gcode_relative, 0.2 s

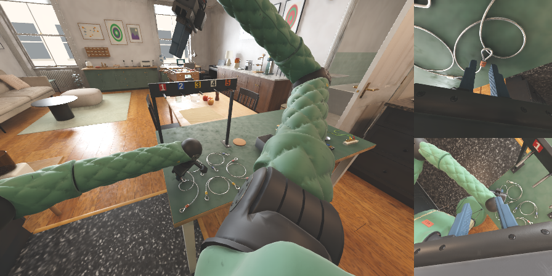R 450 -436 543, 27 32 -91, 45 -88 -18, 44. L 478 -416 24, 36 1 -93, -1 100 0, 24. Camera 118 -76 552, 44 -72 -54, -85 -53 1

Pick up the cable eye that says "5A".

T1 G91 G1 X0.0 Y-0.7 Z-0.1
T2 G91 G1 X2.5 Y-0.5 Z-6.9 A-0.2 B-0.1 C0.0 S21.0
